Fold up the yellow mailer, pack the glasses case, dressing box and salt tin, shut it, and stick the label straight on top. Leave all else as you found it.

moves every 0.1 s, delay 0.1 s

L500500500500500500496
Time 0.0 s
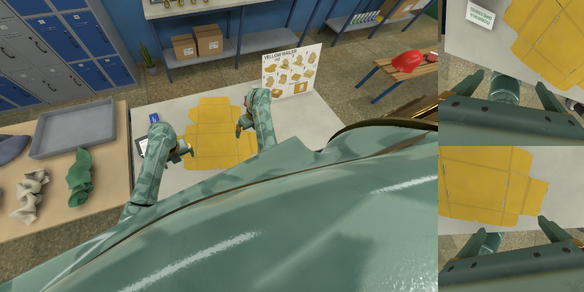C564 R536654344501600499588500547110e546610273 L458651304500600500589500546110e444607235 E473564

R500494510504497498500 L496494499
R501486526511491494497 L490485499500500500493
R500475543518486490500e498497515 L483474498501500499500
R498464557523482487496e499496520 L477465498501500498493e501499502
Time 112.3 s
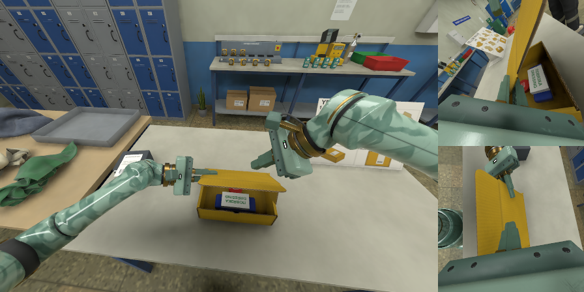C542 R520575312453585524499473596000e616551275 L498600321594528519491574434008e393594263 E505543

R449498496479510479500
R457502491483509483500
R474510486490505490500
R489515483496502497500
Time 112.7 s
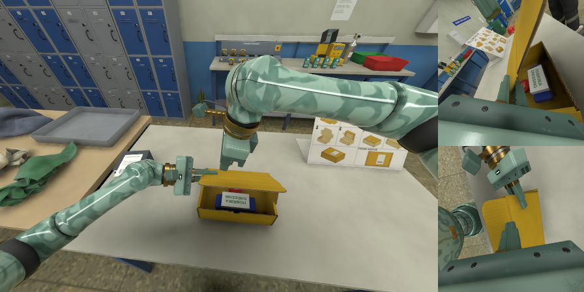C542 R501576310482598504508498600000e585532295 L498600321594528519491574434008e394594263 E505543

R496514483
R498515485502500500500
R499519486506500499500
R499523489509500499500
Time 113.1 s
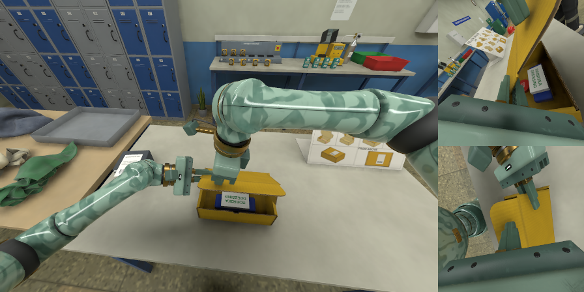C542 R499583303483599504509497600000e581533296 L498600321594528518491575434008e393594263 E505543

R500526493511500499500
R501526498513499499500 L500498500500500499500
R501526502514499499500e496517501 L499499499502500499500
R501526504514500498500e494518502 L499501497504500498500
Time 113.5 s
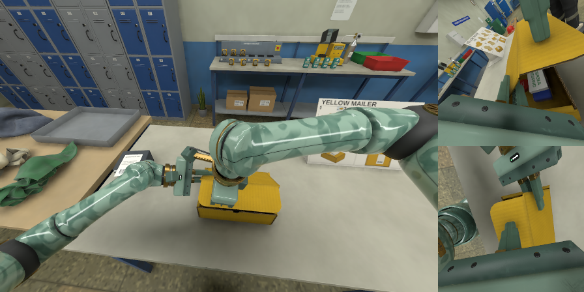C542 R499592301484596522509479597000e580536297 L498601321594529519490576436008e393595262 E505543

R501526505514500498500 L499502495506500498500
R501525505512500498500 L499504494508500498500
R501523505510500499500 L500505494509500497500
R502521503508500499500 L500506494510500497500
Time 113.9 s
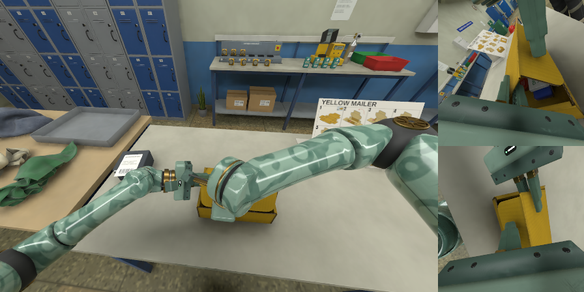C542 R499602303486591540509461592000e577542298 L498604320594526522491583445008e394597259 E505543

R501519502507500499500 L500506493510501497500
R501517500 L500508493511501498500
R500516498502500500500 L500509493512501498500
R500512498 L500508494510501498500
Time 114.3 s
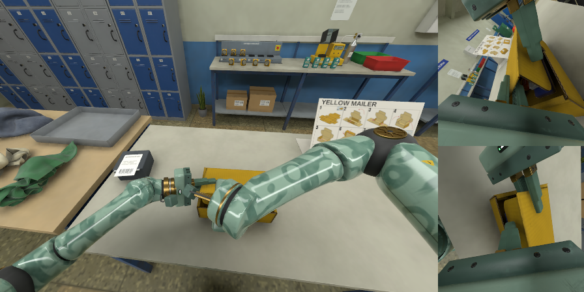C542 R499609303487587547508454588000e575548298 L498607318595519527493591460008e396601252 E505543

R500506500 L500504496505501499500
hold
hold
R500491494496500500500
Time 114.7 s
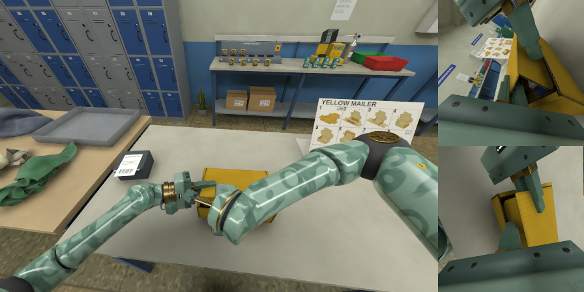C542 R499611302487587547508453588000e575550297 L497609317595516528494594467008e397603248 E505543

R500480488491500501500
R501465491485500501500
R505459498480500501500e517473497
R513470514478501497500e518483496
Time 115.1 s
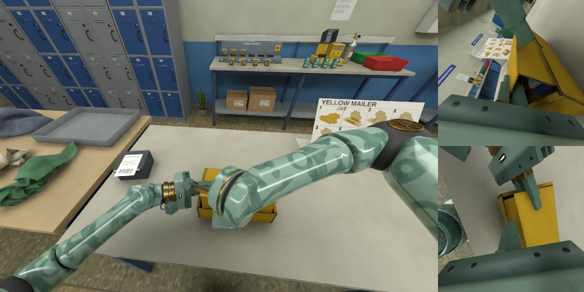C542 R500601299486594533508468594000e577544298 L497608317595516528494594467008e397603248 E505543

R520489530479502493500 L500501498500501500507
R522503539482502491500
R521510542486501492500
R515518543492500495500
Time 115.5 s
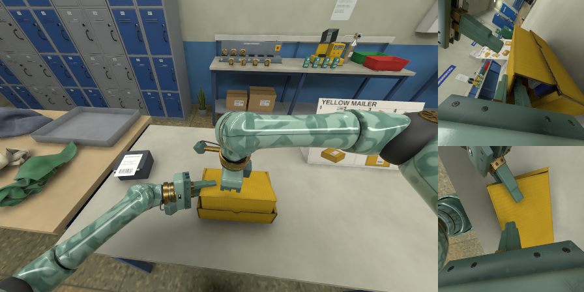C542 R508598311497600505509496599000e582539296 L497608317595515527494594467015e397603248 E505543

R508523541
R504526528500500499500
R501525513
R500516504
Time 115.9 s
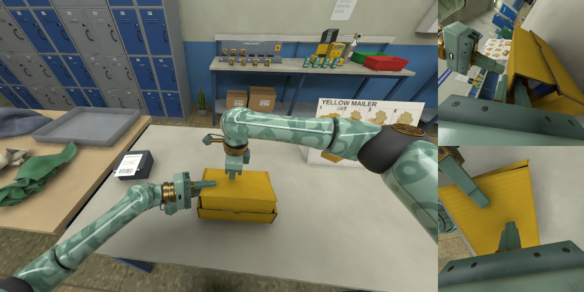C542 R511607325500600499509501600000e578546297 L497608317595515527494594467015e397603248 E505543

L498500499
L490498497
L480496495
L469495491
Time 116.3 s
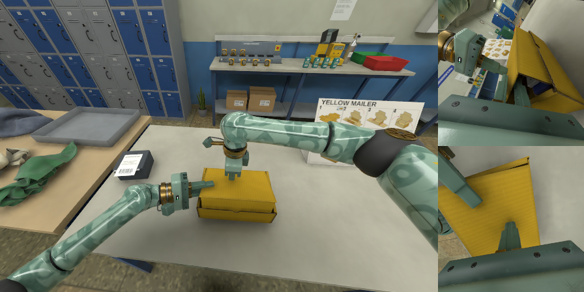C542 R511609326500600499509501600000e577548297 L495608316595516527494594467015e396603247 E505543

L460494488500500500503
L457493486
L460494488
L475496493
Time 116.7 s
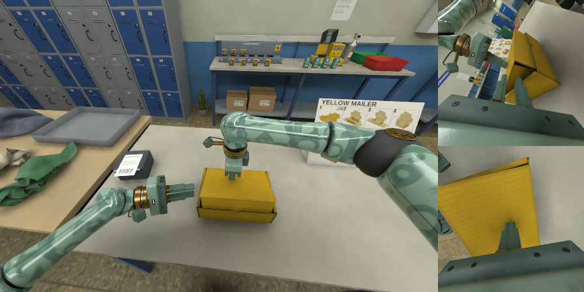C542 R511610326500600499509501600000e577548297 L478606311595516527494594466018e386596238 E505543

L491498497
hold
hold
hold
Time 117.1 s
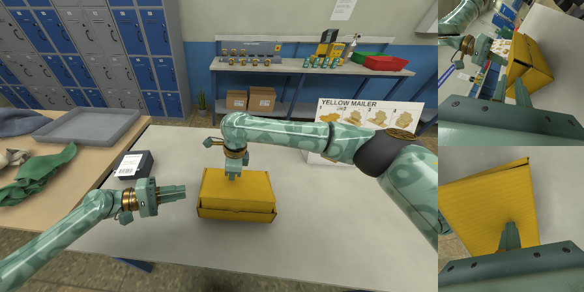C542 R511610326500600499509501600000e577548297 L474605309595516527494594466018e382593234 E505543

hold
R499496494501499500500
R498489486501498500500
R497486469501498500500
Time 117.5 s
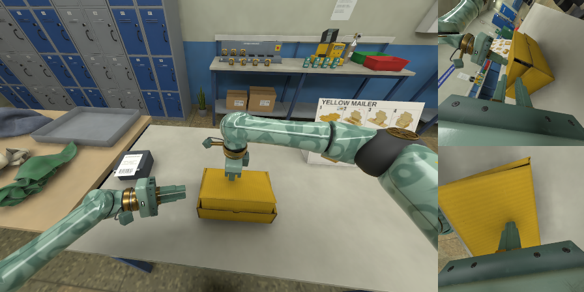C542 R511608324500600500508500600000e578548297 L474605309595516527494594466018e383593234 E505543

R496489458
R497502464
R499515478
R500522489
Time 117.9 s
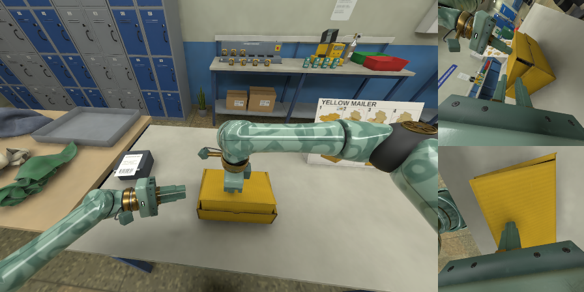C542 R510607311500600501507499600000e581544297 L474605310595516527494594466018e383593234 E505543

R500521495e499519498
R500518498
R500513499
R500507499
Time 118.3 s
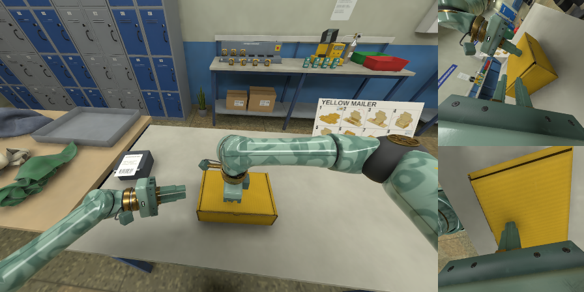C542 R509615309500600500507500600000e581551296 L474605310595516527494594466018e383593234 E505543

hold
hold
R500489500 L497489500
R501477502 L491478501500499501500
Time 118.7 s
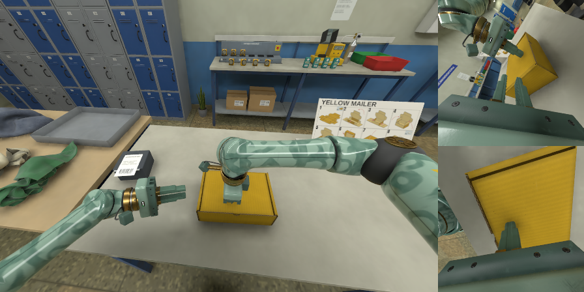C542 R510616309500600500507500600000e581552296 L474605310595516527494594466018e383593234 E505543

R509469512500501500500 L477476504500493502500e478473494
R517469524500503500500 L462481508499486504505e475466482
R523474534500504500500 L453489511499481505500e478465474
R528481540500505500500 L449496513499478506508e484469470
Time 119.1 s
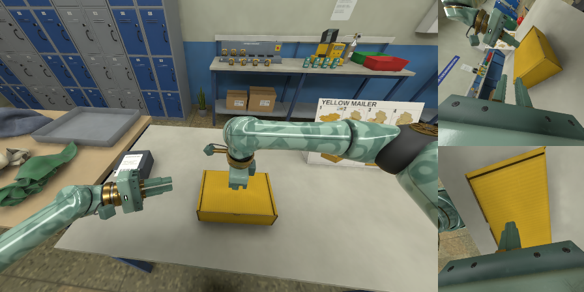C542 R514604316500600500510500600000e583545296 L462596312590520539494593465023e375583231 E505543

R529487541500505500500 L447500514499478506500e489473471
R529487542500505500500 L445500514499477506504
R528487541500505500500 L445501514498477506500
R528488540501505500500 L445502513498477506503
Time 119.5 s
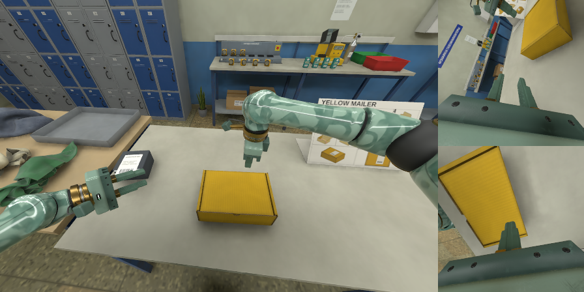C542 R526598334500600499517501599000e588542295 L439596318570529565498592462030e369571219 E505543

R522491532501504500500 L450501512499479506500e491466490
R515493522 L457500509500482505500e499486488
R510495515501502499500 L459500508500483504500e510515480
L460501507499484504500e516530479
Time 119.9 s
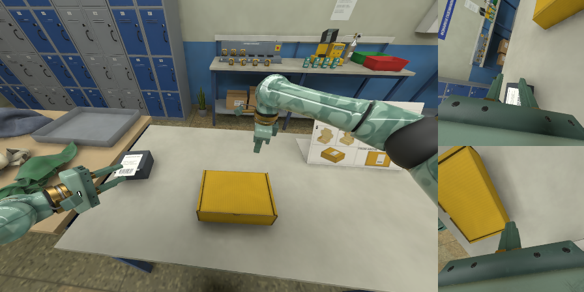C542 R535594346499600499521501598000e587540295 L420596322548534581502592460033e367560213 E505543

R501499501 L468500505499487503500e515528484
L483500502500493502503
L494500501500497501500
L499500500
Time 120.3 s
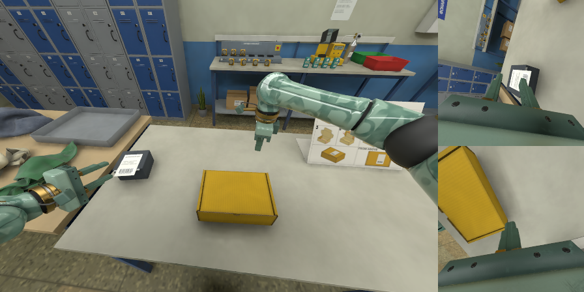C542 R535594347500600500522500597000e586540295 L409596324534537587504591460036e372569207 E505543

hold
hold
hold
L500509502504501500500
L500519504508501501500
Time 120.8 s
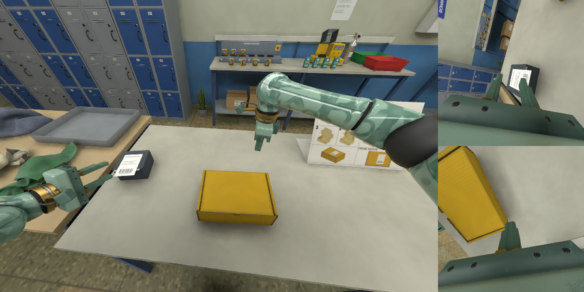C542 R535594347500600500522500597000e586540295 L409596324534537587504591460036e372570207 E505543

L499529507513500501500
L499535508516500501496
L498538511516500501500
L497534515515500501496
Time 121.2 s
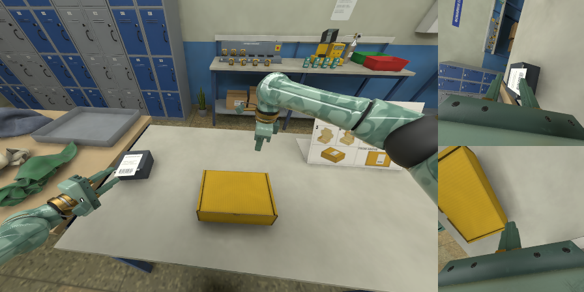C542 R535594347500600500522500597000e586540295 L409607327534522592503597476032e372572211 E505543

L497520519509500501500
L498508520
L499501513500500500500
hold
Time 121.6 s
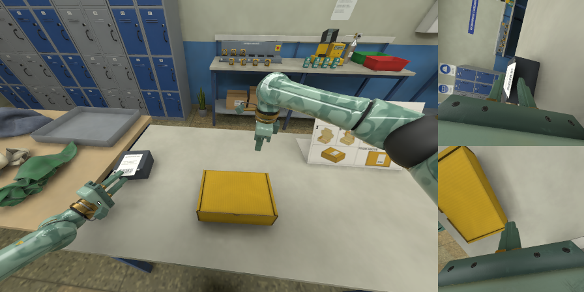C542 R535594347500600500522500597000e586540295 L408617334534509594501599490028e372577222 E505543

hold
L500500499500500500472
hold
hold
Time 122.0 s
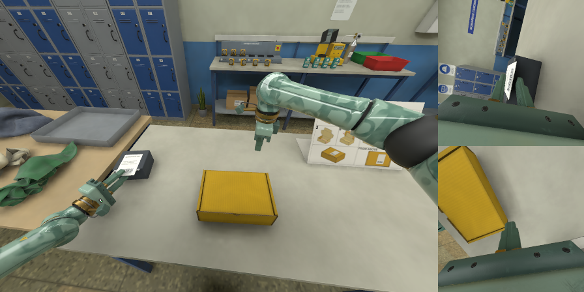C542 R535594347500600500522500597000e586540295 L407617336534509594501599490007e372577223 E505543

hold
hold
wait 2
Le506509493
Le511516489
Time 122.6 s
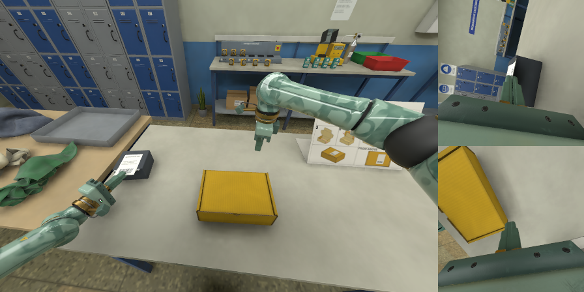C542 R535594347500600500522500597000e586540295 L407617336534508594501600491000e372577223 E505543

Le512516489
Le510514491
Le510513492
Le510512492
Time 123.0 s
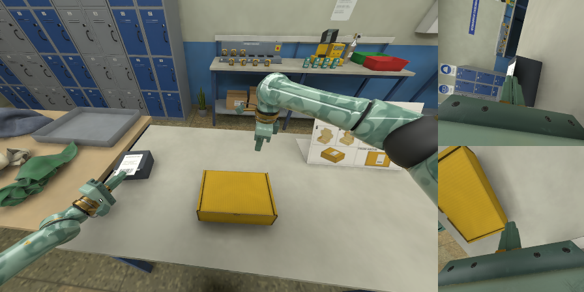C542 R535594347500600500522500597000e586540295 L408617336534508594501600491000e376583220 E505543

Le510511493
L500501496
L500500491e505503488
L501499481e505500480
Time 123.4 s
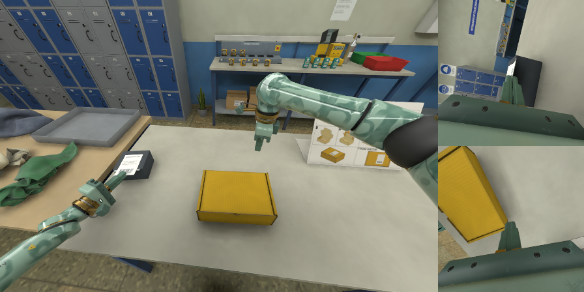C542 R535594347500600500522500597000e586540295 L408617336534509593501600490000e379587217 E505543

R501498498 L503497471
L502483472499500500500
L502465479497500500500
L516462488
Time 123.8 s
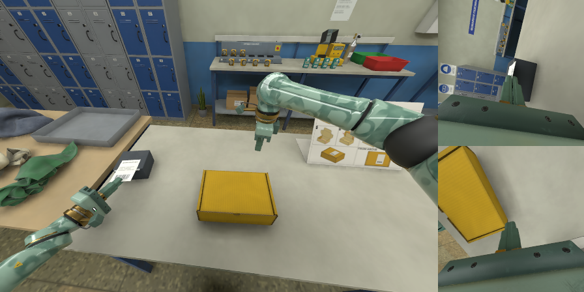C542 R536594347500600500522500597000e587540295 L408614327534510594501599489000e380584208 E505543

L536472496498501500500
L549485500499502500500
L555493502500502500500
L556497502501502500500
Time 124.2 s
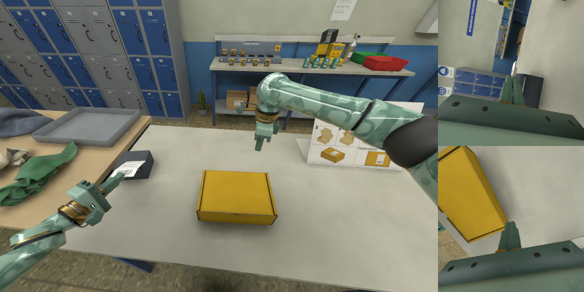C542 R536594347500600500522500597000e586540295 L421603324535513593501599486000e380583205 E505543

L556498501500503499500
L556499501500503500500
L556500501500503500500
L557499502e538533516
